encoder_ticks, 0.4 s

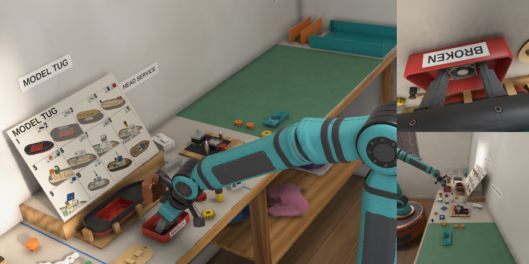R joints -31 -9 127 -4 28 7, 563 295 21, 48 25 -84, -47 88 0, 47. Camera -713 709 1051, 80 -35 -49, -46 -88 -12
1693,1951,3498,2000,2366,2122,47

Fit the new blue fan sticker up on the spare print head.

1694,1946,3491,2003,2378,2119,47
